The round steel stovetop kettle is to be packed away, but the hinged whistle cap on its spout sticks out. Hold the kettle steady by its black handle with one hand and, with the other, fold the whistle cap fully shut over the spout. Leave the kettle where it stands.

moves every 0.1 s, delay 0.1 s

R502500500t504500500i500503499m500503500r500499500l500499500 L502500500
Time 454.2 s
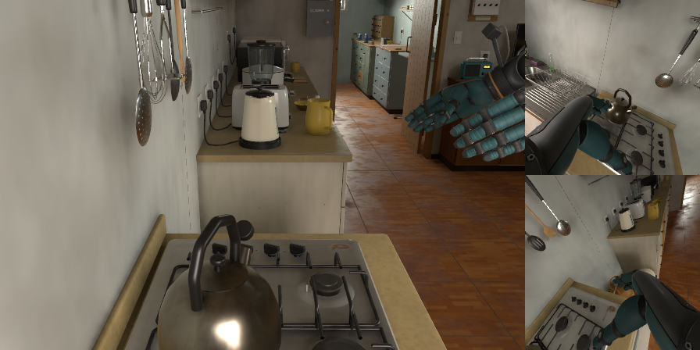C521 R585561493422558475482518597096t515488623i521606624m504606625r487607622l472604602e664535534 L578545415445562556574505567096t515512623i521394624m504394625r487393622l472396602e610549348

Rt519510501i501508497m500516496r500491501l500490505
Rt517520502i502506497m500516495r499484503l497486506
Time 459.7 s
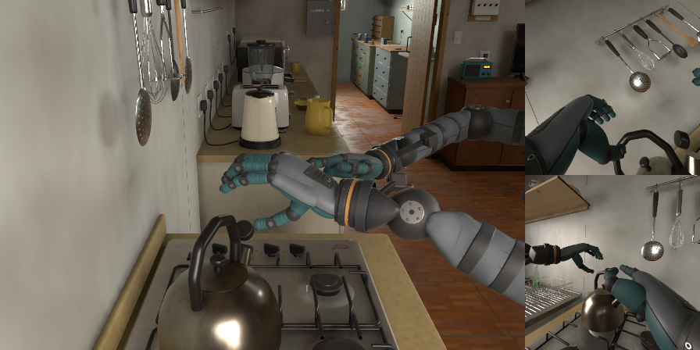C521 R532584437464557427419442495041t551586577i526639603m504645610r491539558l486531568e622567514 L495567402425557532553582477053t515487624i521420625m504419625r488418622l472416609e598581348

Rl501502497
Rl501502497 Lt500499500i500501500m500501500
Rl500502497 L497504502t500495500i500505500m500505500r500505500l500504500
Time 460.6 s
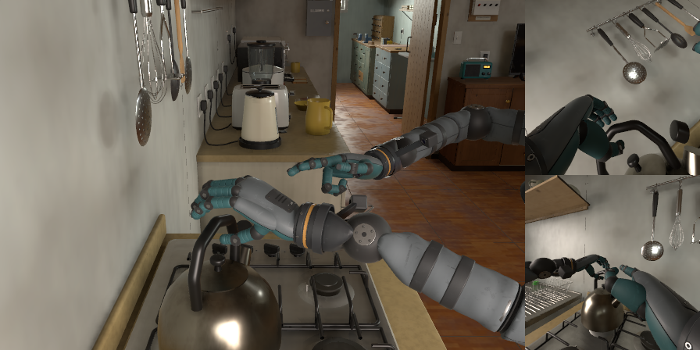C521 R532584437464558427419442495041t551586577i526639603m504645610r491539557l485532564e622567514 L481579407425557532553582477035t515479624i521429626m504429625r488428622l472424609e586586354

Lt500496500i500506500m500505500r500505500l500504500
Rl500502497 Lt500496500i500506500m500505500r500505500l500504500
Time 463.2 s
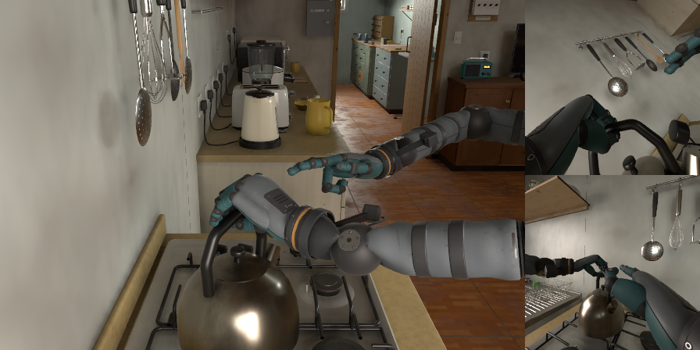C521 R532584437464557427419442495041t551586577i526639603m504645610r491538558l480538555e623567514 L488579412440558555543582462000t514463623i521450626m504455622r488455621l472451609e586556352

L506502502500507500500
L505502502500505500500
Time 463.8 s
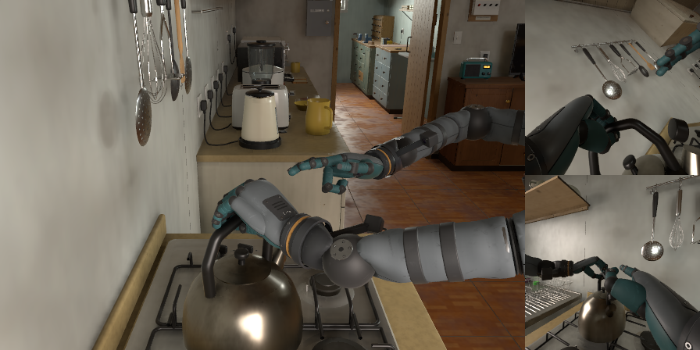C521 R532584437463557427419442495041t551586577i526639603m504645610r491538558l480538555e623567514 L489580413444557560540582459000t514462623i521449626m504455622r488455621l472451609e585555353

R498510487 Lt507466483i497523489
R496514482
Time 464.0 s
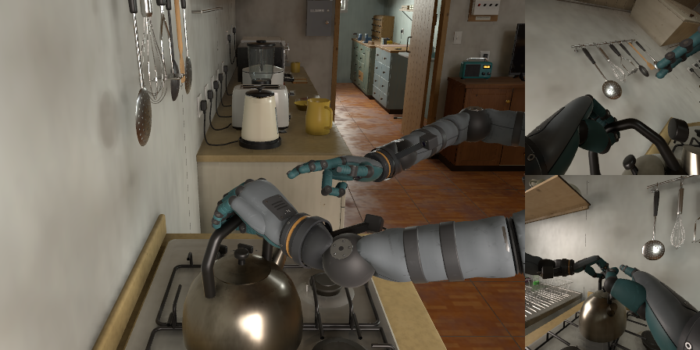C521 R532586435464557427419442495041t551586577i526639603m504645610r491538558l480538555e622568513 L489580413444557559540582459000t514462623i521449626m504455622r488455621l472451609e584555353

R495517480
R496520482
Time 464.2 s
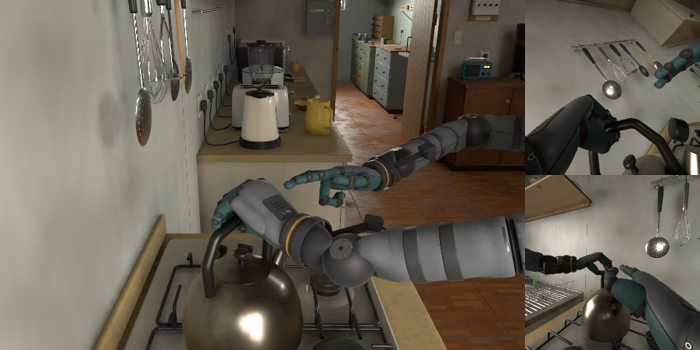C521 R529590430464557427419442495041t551586577i526639603m504645610r491538558l480538555e619574508 L489580413444557559540582459000t515462623i522449626m504455622r488455621l472451609e584555353

R497521485
R499520491499501500500
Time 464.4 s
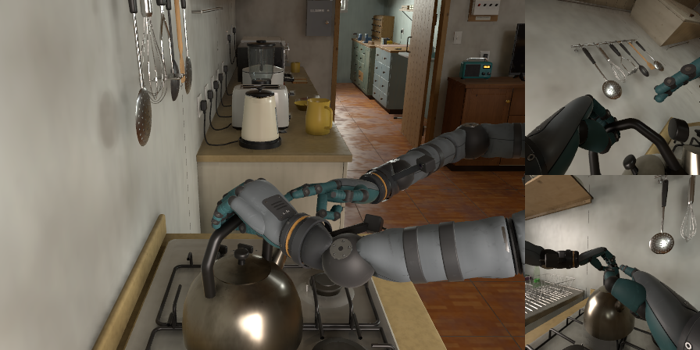C521 R528595426464557427419442495041t551586577i526639603m504645610r491538558l480538555e618578504 L489580413444558559540582459000t515462623i522449626m504455622r488455621l472451609e584555353

R503519498
R507516505500500500500
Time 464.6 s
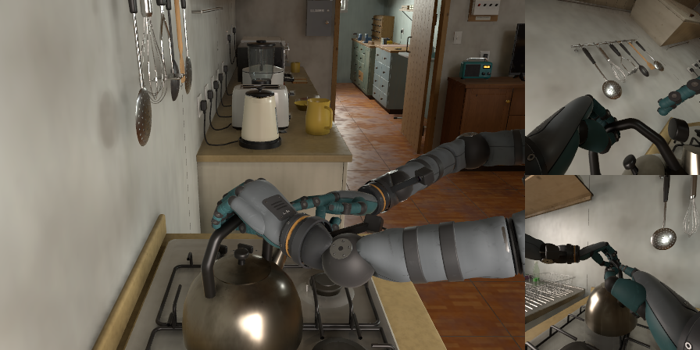C521 R528599425463557426419442496041t551586577i526639603m504645610r491538558l480538555e618581503 L489580413444558559540582459000t515462623i522449626m504455622r488455621l472451609e584555353

R510513509
R509512508
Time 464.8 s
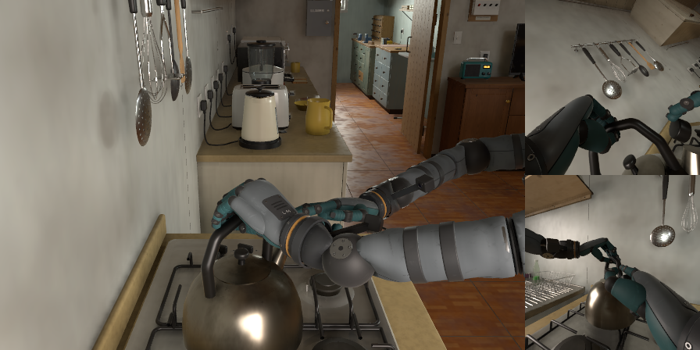C521 R530603427463557426419442496041t551586577i526639603m504645609r491538558l480538555e620586505 L489580413444558559540582459000t515462623i522449626m504455622r488455621l472451609e584555353

R507511506
R505510503
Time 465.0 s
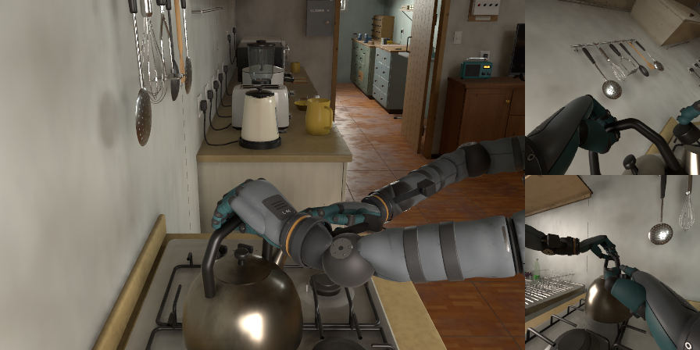C521 R531606429463557426419442496041t551586577i526639603m504645609r491538558l480538555e621588506 L489580413444558559540582459000t515462623i522449626m504455622r488455621l472451609e584555353

R503510502
R501510500
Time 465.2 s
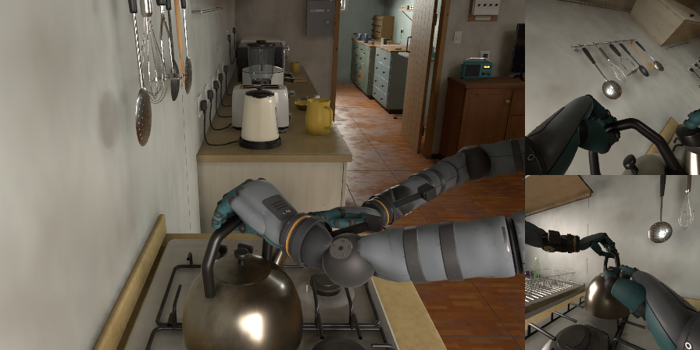C521 R531608429463557426419442495041t551586577i526639603m504645609r491538558l480538555e622590505 L489580413444558559540582459000t515462623i522449626m504455622r488455621l472451609e584555353

R501510499
R501506498
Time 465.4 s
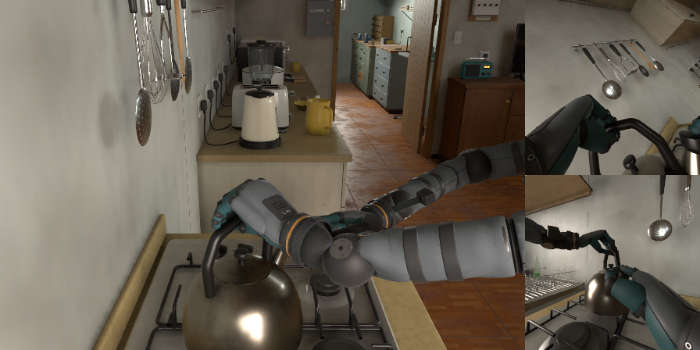C521 R531610429463557426419442496041t551586577i526639603m504646609r491538558l480538555e622592504 L489580413444558559540582459000t515462623i522449626m504455622r488455621l472451609e584555353

Rm500500501
R502500500m499498502
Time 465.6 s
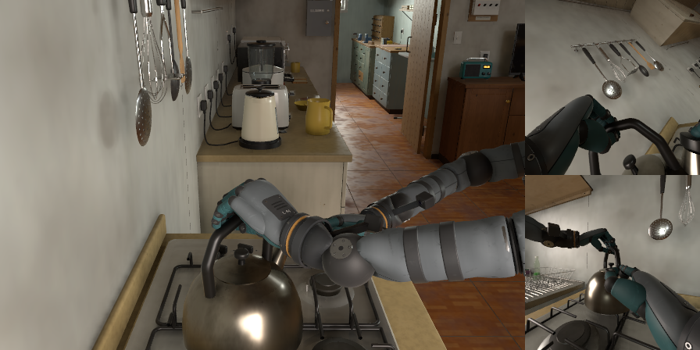C521 R531611429463557426419442496042t551586577i526639603m505647608r491538558l480538555e622592504 L489580413444558559540582459000t515462623i522449626m504455622r488455621l472451609e584555353

Rm498497503
R502498501m498495504
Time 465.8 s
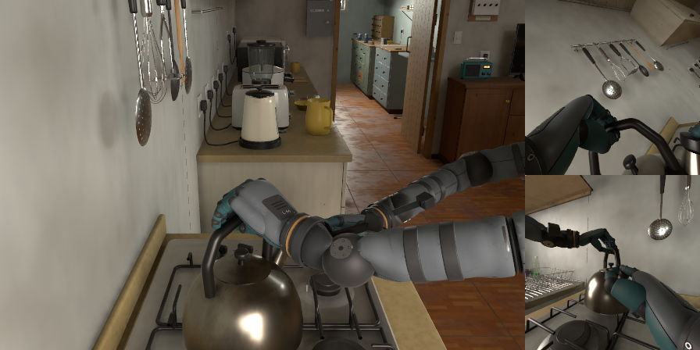C521 R531611429463557426419442496042t551586577i526639603m505646609r491538558l480538555e622592504 L489580413444558559540582459000t515462623i522449626m504455622r488455621l472451609e584555353

R506493507m497494504
R511486514m497494504 L502498500500499500500
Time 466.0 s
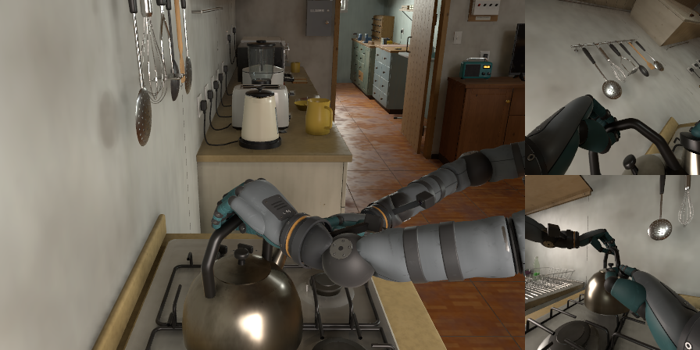C521 R532610430463557427419442496040t551586577i526639603m503643612r491538558l480538555e623591506 L489580413444558560540582459000t515462623i522449626m504455622r488455621l472451609e584555353

R515481522m499500500 L500494499500496500500
R517479527m501504497 L497489497500492501500
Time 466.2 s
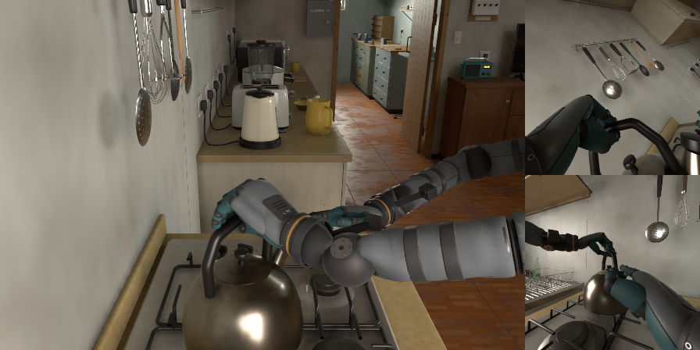C521 R534606435463557427419442496039t551586577i526639603m502641613r491538558l480538555e625588512 L489580413443558558542581459000t515462623i522449626m504455622r488455621l472451609e585555353

R517478529m502504497 L491486494500490501500
R517479530m502503498 L489487491500489501500
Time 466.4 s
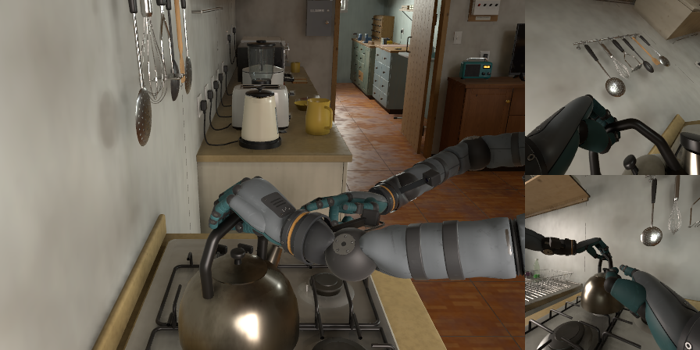C521 R538601442463557427419442496040t551586577i526639603m503644611r491538558l480538555e628584519 L486578412438558553544582463000t515462623i522449626m504455622r488455621l472452609e586556353

R516481528 L489495491500489501500
R515483525 L491502493501489501500
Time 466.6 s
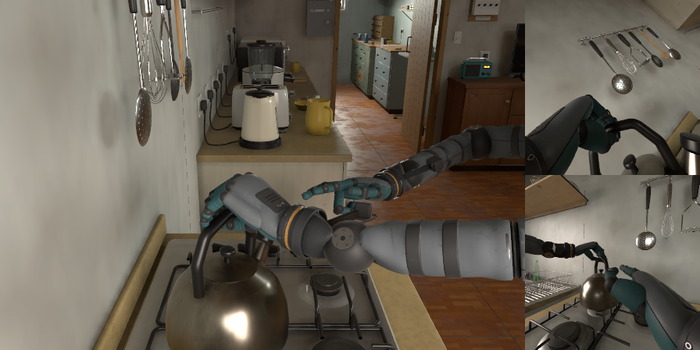C521 R540598447463557427419442496041t551586577i526639603m504645610r491538558l480538555e630582522 L483577410434558549546582466000t515462623i522449626m504455622r488455621l472452609e586558352

R512487519 L494505494500490501500
R509491513 L499504498500493500500
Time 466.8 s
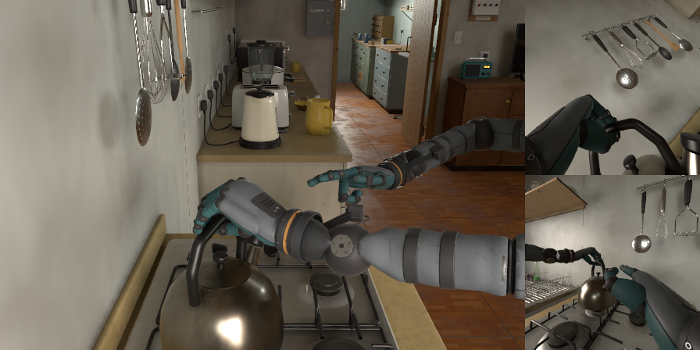C521 R543594453463557427419442496041t551586577i526639603m504646610r491538558l480538555e635576528 L480579407430557542549582471000t515462623i522449626m504455622r488455621l472452609e585568351

R506494507 L502501502500496500500
R503497503 L502501503
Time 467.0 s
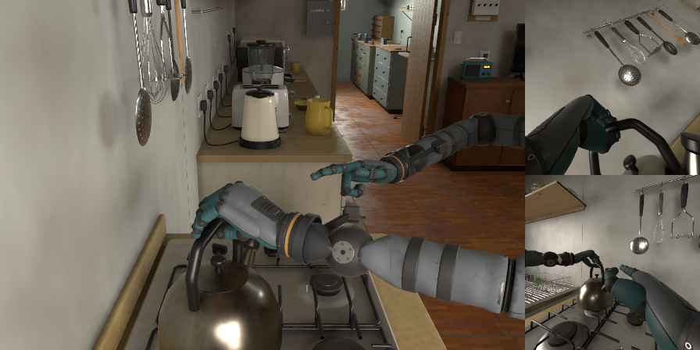C521 R545592454463557426419442496041t551586577i526639603m504646610r491538558l480538555e636574529 L480579407428557540550582473000t515462623i522449626m504455622r488454621l472451609e586574352

hold
Lt508467483m501501499r500502498l502501500
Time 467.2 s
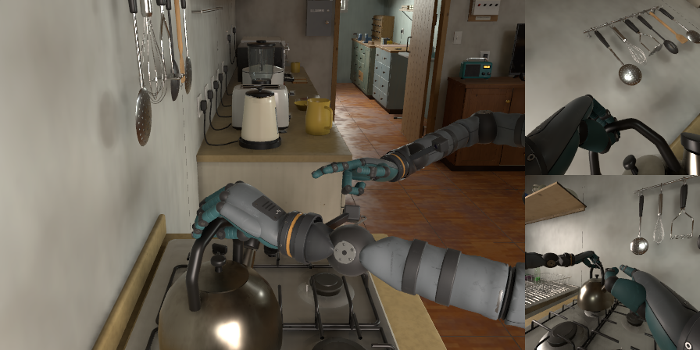C521 R545592455464557426419442496041t551586577i526639603m504646610r491538558l480538555e636574529 L480580407428557540550582473000t515462623i522449626m504455622r488454621l472451609e585575352

hold
hold
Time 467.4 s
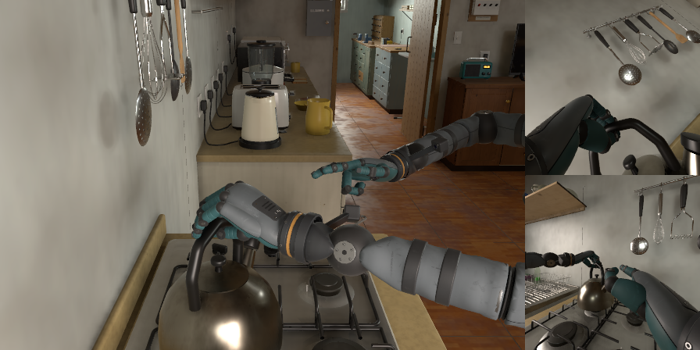C521 R545592454464557426419442495041t551586577i526639603m504646610r491538558l480538555e636574529 L480580407428557540550582473000t515462623i522449626m505455622r488455621l472451609e585575352

hold
R502500501
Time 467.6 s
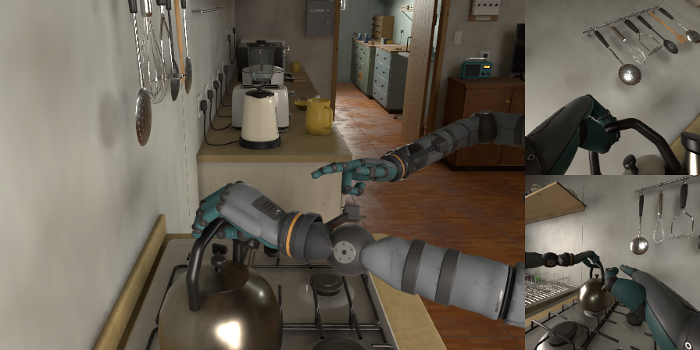C521 R545592455464557426419442495041t551586577i526639603m504646610r491538558l480538555e636574529 L480580408428557540550582473000t515461623i522449626m505455622r487455621l473451609e585575352

hold
hold
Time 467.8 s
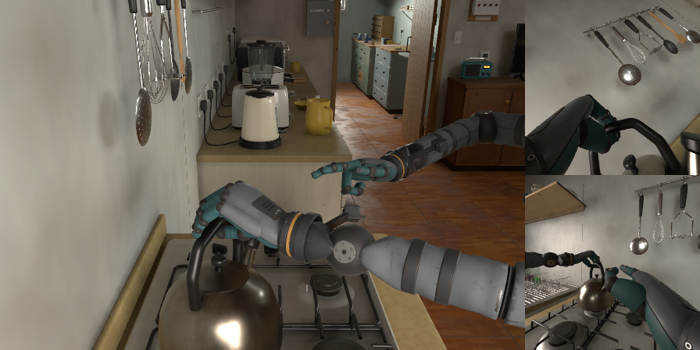C521 R545592455464557426419442495041t551586577i526639603m504646610r491538558l480538555e636574529 L480580408428557540550582473000t515461623i522449626m505455622r488455621l473451609e585575352

Lt507469485
L501502502t503484494i498511495m500501499r500501500l500501500
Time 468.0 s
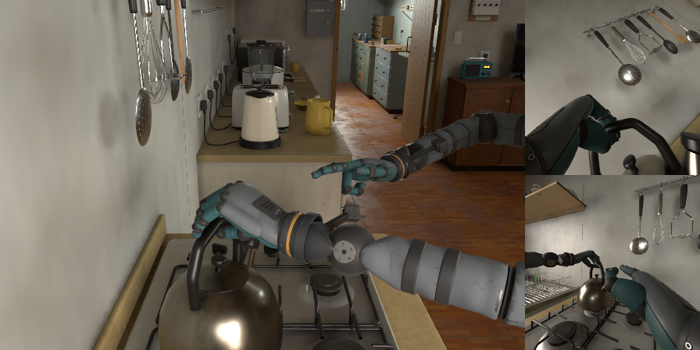C521 R545592455464557426419442495041t551586577i526639603m504646610r491538558l480538555e636574529 L480580408428557540550582473000t515461623i522449626m505455622r488455621l473451609e585575352

L502502501t500501500i499500500m500499500r500499500l500499500
Li500499500
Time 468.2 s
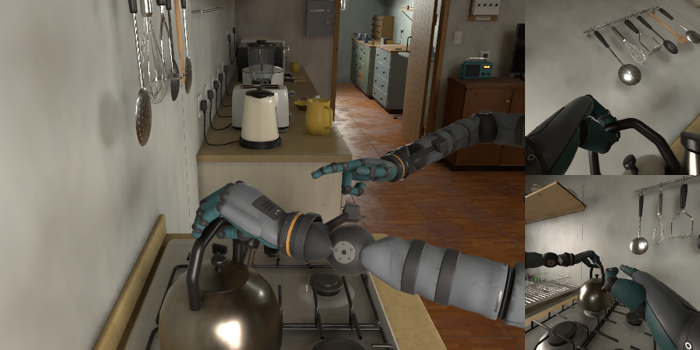C521 R545592455464557426419442495041t551586577i526639603m504646610r491538558l480538555e636574529 L480580408428557540550582472000t515462623i521448626m505454622r487454621l472451610e585575352

R501499500 L502501500t500502500i501499500m500498500r500498500l500498500
L503500500t500502500i501499499m500497500r500498500l500498500
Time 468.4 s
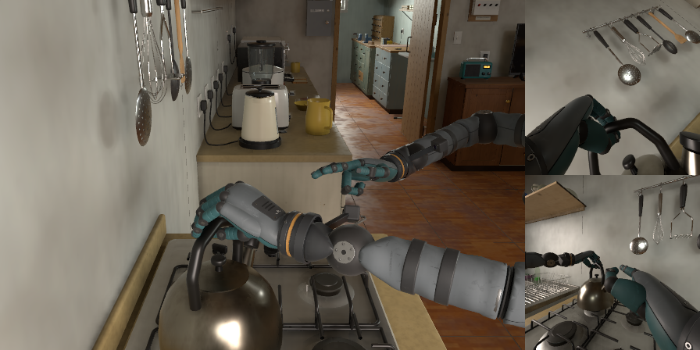C521 R544592455464557426419442496041t551586577i526639603m504646610r491538558l480538555e636574529 L480580408428557540550582472000t515463623i522447626m505453622r487453621l472450609e585575352

L504498499t500504500i500497500m500496500r500496500l500497500
R503499500 L505497498t500510500i500484500m500487502r500490500l500487500
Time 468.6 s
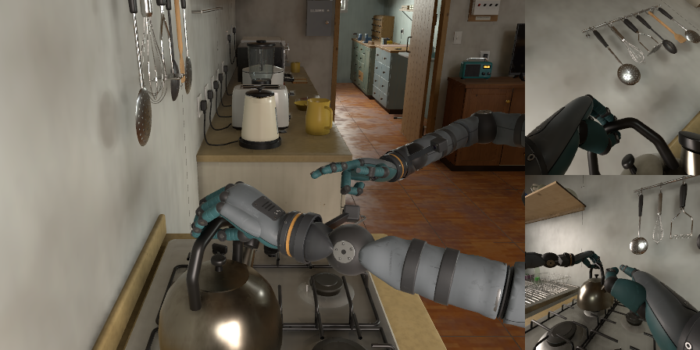C521 R544592455464557426418442496041t551586577i526639603m504646610r491538558l480538555e636574529 L480580408428557540550582472000t515464623i522447626m505452622r487452621l472448610e585575352

L507496497t500515501i499484500m500481503r499479502l501480500
L513491495t500518501i499484499m499477503r498472501l500481500
